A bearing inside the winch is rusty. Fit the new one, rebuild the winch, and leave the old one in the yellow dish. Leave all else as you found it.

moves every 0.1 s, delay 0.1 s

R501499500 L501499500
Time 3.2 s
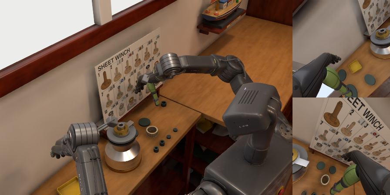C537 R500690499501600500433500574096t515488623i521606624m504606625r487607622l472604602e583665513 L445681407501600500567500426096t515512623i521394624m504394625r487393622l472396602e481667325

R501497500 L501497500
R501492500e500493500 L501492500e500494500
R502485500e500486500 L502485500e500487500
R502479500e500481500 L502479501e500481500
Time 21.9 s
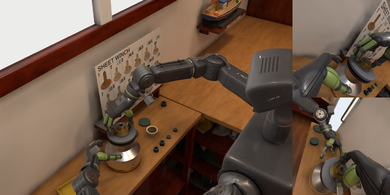C537 R474699464500600500407500464054t515509624i525578625m506579625r491541558l479539553e565658505 L464717453564542564572498430088t515505625i524402625m507402625r490459566l479461560e478700334

Rt500497500i499507500r499501504l500500505
R501498499r499500504l500500503
R498499498r500500504
R495499498r500500502l500500502
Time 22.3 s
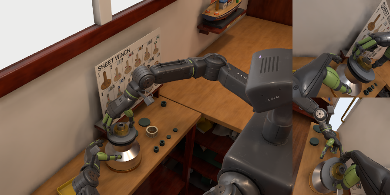C537 R474699464500600500407500464069t515504624i524588625m506588625r490541563l479539557e565658505 L464717453564542564572498430088t515505625i524402625m507402625r490459566l479461560e478700334

R490499503t500501500r500500502
R486499507r500500502
R483499505
R481499500t498507500
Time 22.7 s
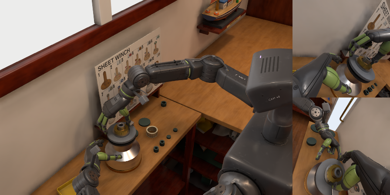C537 R468699466500600500407500464074t515499624i524588625m506588625r490541565l478539559e561659503 L464717453564542564572498430088t515505625i524402625m507402625r490459566l479461560e478700334

R481498491t501509501 L500499500
R484498484t504510501
R490498479t509510501
R497498476t514510501
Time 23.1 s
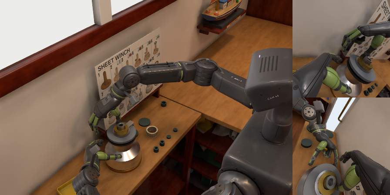C537 R460699464500600500407500464069t503504623i524588625m506588625r490541566l478539559e555659497 L464717454564542564572497430088t515505625i524402625m507402625r490459566l479461560e478700334

R506498478t517505502
R514499483t518497502
R518500492t512491501e508497508
R519501500t507488500e510496510
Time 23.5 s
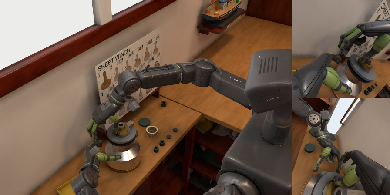C537 R462699455500600500407500463056t520517624i524588625m506588625r490541566l478539559e553658496 L464717453564542565572498431088t515505625i524402625m507402625r490459566l479461560e478700334

R517500507t501487500
R515500512t498487500
R510499516t493489500
R504499519t490492499
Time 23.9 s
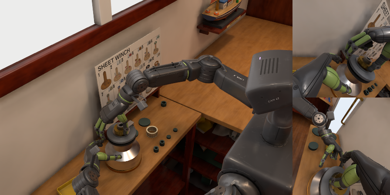C537 R469699458500600500407500464068t529505624i524588625m506588625r490541566l478539559e558657500 L464717453564542564572498430088t515505625i524402625m507402625r490459566l479461560e478701334

R497499519t487497499
R491499516t486503500
R486498510t486508501
R482498502t488513501
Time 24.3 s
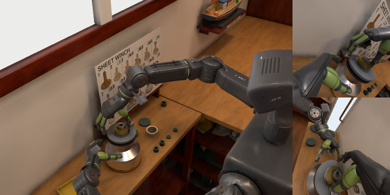C537 R467699465500600500406500465080t518493623i524588625m506588625r490541566l478539559e560658501 L464717454564542564572498430088t515505625i524402625m507402625r490459566l479461560e478701334

R483499492t495514500
R487498485t502513500
R494498482t507511501
R500498480t511507502
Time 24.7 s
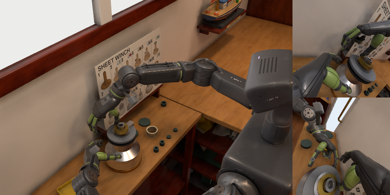C537 R460699463500600500407500464066t503507622i524588625m506588625r490541566l478539559e554659497 L464717454564542564572497430088t515505625i524402625m507402625r490459566l479461560e478701334

R507498481t513501502
R513499484t514495502
R518500492t512490501e507497508
R520501499t508487500e511496511
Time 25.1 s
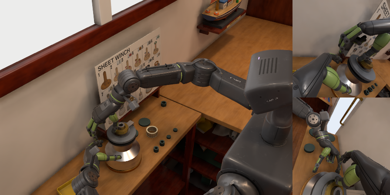C537 R462698455500600500407500463055t516518624i524588625m506588625r490541566l478539559e553658495 L464717453564542564572498430088t515505625i524402625m507402625r490459566l479461560e478701334

R518501507t503484500
R516501513t497484500
R510499518t495486500
R504499520t493490499
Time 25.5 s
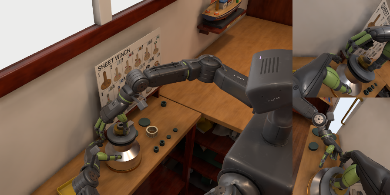C537 R469698457500600500407500464069t528504624i524588625m506588625r490541566l478539559e558657500 L464717453564542564572498430088t515505625i524402625m507402625r490459566l479461560e478700334

R497499519t491496500
R491499515t490502500
R486498509500499500500t489507501
R483498502t487512501
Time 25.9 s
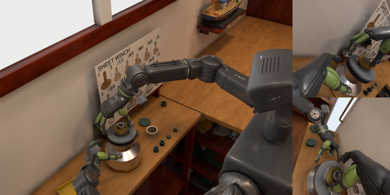C537 R467698465500600500406500465083t523491623i524588625m506588625r490541566l478539559e560658501 L464717454564542564572498430088t515505625i524402625m507402625r490459566l479461560e478700334

R483499493t490516501
R486499485t497515500
R493498481t504513501
R500498480t509510501
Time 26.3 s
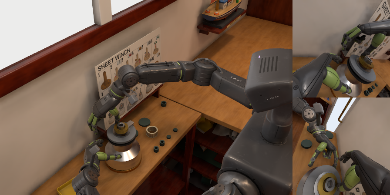C537 R460698463500600500407500463068t502505622i524588625m506588625r490541566l478539559e554658496 L464717454564542564572497430088t515505625i524402625m507402625r490459566l479461560e478700334

R507498481t511505501
R513499484t513498502
R517500492t513491502e508496508
R519500499t510488501
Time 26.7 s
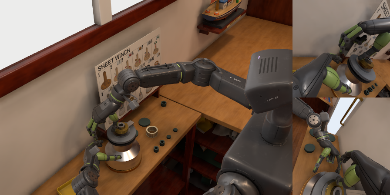C537 R462697455500600500407500463054t513519623i524588625m506588625r490541566l478539559e553657495 L464717453564542564572498430088t515505625i524402625m507402625r490459566l479461560e478700334

R519501507t505484501
R516501514t499483500
R510501518t495485500
R504501519t494491499
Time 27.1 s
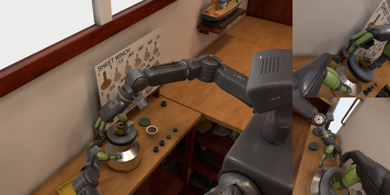C537 R469698458500600500407500464070t526503624i524588625m506588625r490541566l478539559e558656500 L464717453564542564572498430088t515505625i524402625m507402625r490459566l479461560e478700334

R497500517t493498500
R492499515t491503500
R494499518t490507501
R500499520t490511501
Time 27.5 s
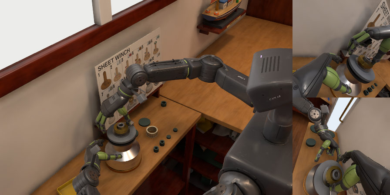C537 R468698466500600500407500464079t518494623i524588625m506588625r490541566l478539559e560658501 L464717454564542564572498430088t515505625i524402625m507402625r490459566l479461560e478700334

R515499504t495510500
R527498485t500505500e516495512
R523498484t503502500
R510498494
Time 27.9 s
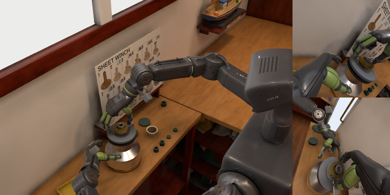C537 R474698465500600500407500463068t513506624i524588625m506588625r490541566l478539559e564657505 L464717453564542564572498430088t515505625i524402625m507402625r490459566l479461560e478700334

R501499499
hold
hold
hold
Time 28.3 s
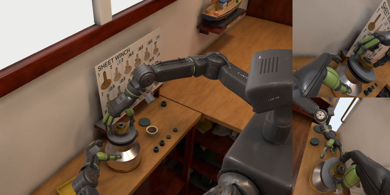C537 R474698464500600500407500464068t514505624i524588625m506588625r490541566l478539559e565657506 L464717453564542564572497430088t515505625i524402625m507402625r490459566l479461560e478701334

R501499499t501506500i500494500m500495500
R500499499
Rt500506500i500494500m500495500
R501499500500499500500t500505500i500495500m500495500
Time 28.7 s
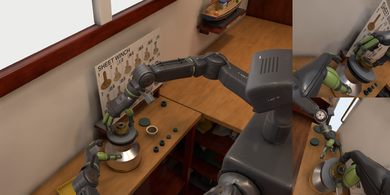C537 R474698464500600500407500464058t515510624i524583625m506584625r490541566l478539559e565657505 L464717453564542564572498430088t515505625i524402625m507402625r490459566l479461560e478700334

R501499500500498500500t500504500i500495500m500495500
Rt500499500i500495500m500495500
R501499500500499500500t500499500i500495500m500495500
R501499500500498500500i500495500m500495500
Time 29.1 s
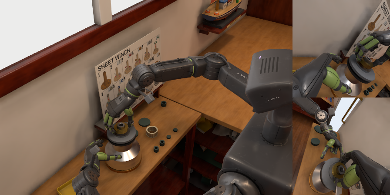C537 R474698464500600500408500462051t515512624i524577625m506578625r490541566l478539559e565657505 L464717453564542564572498430088t515505625i524402625m507402625r490459566l479461560e478700334

R502499500i499500500m500495500
R502499500500498500500t500505500i500499500m500499500
Rt501514499i499496499m500497499r500500498l501501499
R502499500500498500500t501521497i499491498m500493497r500500497l501500497
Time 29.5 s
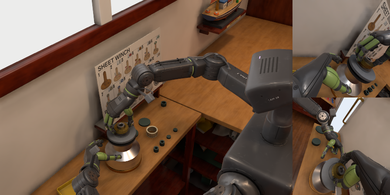C537 R474698464501600500409501459049t515512624i524576625m506576625r490541566l478539559e564657505 L464717453564542564572498430088t515505625i524402625m507402625r490459566l479461560e478700334

R502498500500494500500t501521497i499490498m500491497l501500497
R502498500499490500500t501521497i499489498m500489497r500500497l501500497
R501496500499490501500r500500497
R501495500500491501500l500500498
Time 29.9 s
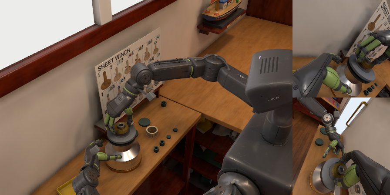C537 R474698464501600500413500450046t515514624i524575625m507575625r490541562l479539556e564659505 L464717453564542564572498430088t515505625i524402625m507402625r490459566l479461560e478700334

R502495500r500500497l500500498
hold
Rr500501497l500501498
hold
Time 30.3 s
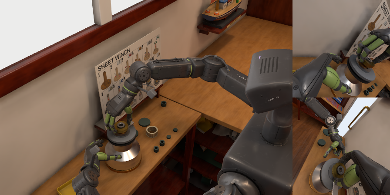C537 R474697464500600500417500445046t515514624i524575625m507575625r491541559l479539553e563659504 L464717453564542564572498430088t515505625i524402625m507402625r490459566l479461560e478700334

R501497500
R501490500t501518497i499491499m499491498r499501498l500501499
R502481500t501517498
R503476501t501516498i499492499m500492498r499501499l500501499
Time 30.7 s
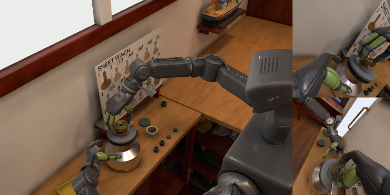C537 R474694464500600500417500445046t515514624i524575625m506575625r490542557l479541551e563659504 L464717453564542564572498430088t515505625i524402625m507402625r490459566l479461560e478700334

R504476502500501500500r500501499
R507483505500504500500t500515498
R513491511500507500500m500493498e513493509
R521497518500512500500i499493499e525494516
